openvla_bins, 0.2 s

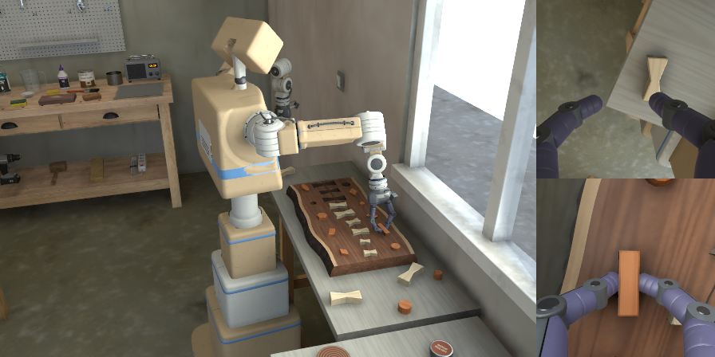R 400 172 1723, 16 97 20, -91 23 -35, 10, tips 0 -11 144, 0 16 146. L 69 -194 2231, 4 89 45, 62 33 -71, 40, tips 0 29 146, 0 -28 147. Base. Camera 996, -4 -89 -45

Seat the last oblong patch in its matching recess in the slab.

129 124 126 128 128 128 26 128 117 131 128 144 133 128 128 128 128 128 128 81 128 128 128 128 128 128 128 128 128
